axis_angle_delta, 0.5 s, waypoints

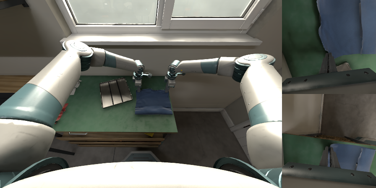R 670 -228 46, 5 0 -100, -100 2 -5, 8. L 671 18 46, 5 0 -100, -100 2 -5, 2. Base. Head 0 52. Camera 132 -1 690, 61 0 -79, 0 -100 0

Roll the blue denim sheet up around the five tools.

right position: -0.3 0.0 1.3; rotation: -0.02 -1.00 0.03 1.0; gripper: 0.7
left position: -0.2 0.0 1.2; rotation: 0.16 -0.98 0.09 1.0; gripper: 0.1
base: 0.0 0.0 0.0
head: 0.2 0.0
